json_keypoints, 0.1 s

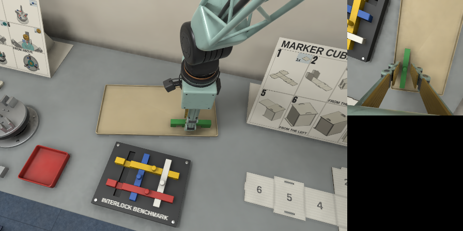R 809 175 43, 0 0 -100, 99 -11 0, 38. Base. Camera 469 284 688, 49 -8 -87, -10 -99 3
{"arm": {"points": [809.5, 174.7, 163.2, 780.6, 177.9, 43.2, 838.3, 171.7, 43.2]}, "base": [0.0, 0.0, 0.000]}

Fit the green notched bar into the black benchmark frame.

{"arm": {"points": [808.8, 173.8, 163.2, 799.0, 175.0, 43.2, 818.9, 172.9, 43.2]}}
